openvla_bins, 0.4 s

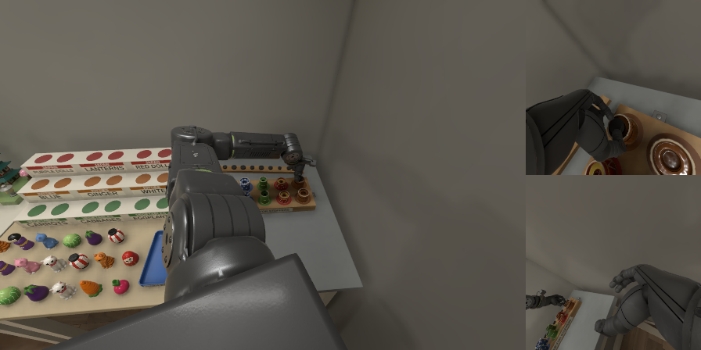R 242 341 336, -42 -52 74, 89 -8 45, 55, tips 12 6 104, 20 73 106, 6 73 105, -9 34 55, -18 32 50. L 142 11 800, 4 83 56, -42 52 -74, 10, tips 14 -24 91, 15 -55 91, 5 -38 53, -9 -35 47, -18 -35 43. Base. Head 69 44. Camera 626, 0 -72 -69

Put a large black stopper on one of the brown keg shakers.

128 128 128 128 128 128 173 128 128 128 128 128 128 128 128 128 128 128 128 128 128 128 128 129 128 128 128 128 0 128 128 128 128 128 128 128 128 128 128 128 128 128 128 128 128 128 128 128 128
